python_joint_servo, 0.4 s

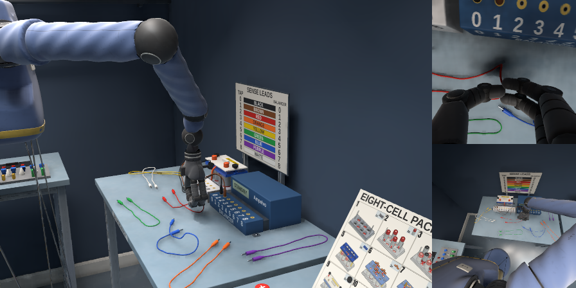R joints 95 52 -130 108 -55 -7 -130, 645 -380 49, -1 0 -100, 5 -100 0, 0, tips 0 -9 158, 15 6 160, -15 4 159. Torso joints 926. Base. Camera 89 -1854 690, 39 89 -25, 91 -41 -2
arm.servo_j([1.661, 0.899, -2.273, 1.887, -0.956, -0.123, -2.261])
arm.gripper.move(0.000)
arm.move_thumb(0.000, -0.009, 0.158)
arm.move_index(0.015, 0.006, 0.160)
arm.move_middle(-0.015, 0.004, 0.159)
torso.move(0.926)
base.move(0.000, 0.000, 0.000)

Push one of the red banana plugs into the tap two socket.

arm.servo_j([1.534, 0.948, -2.178, 1.813, -0.954, -0.164, -2.368])
arm.move_thumb(0.000, -0.003, 0.153)
arm.move_index(0.015, 0.003, 0.156)
arm.move_middle(-0.015, 0.002, 0.156)
torso.move(0.930)
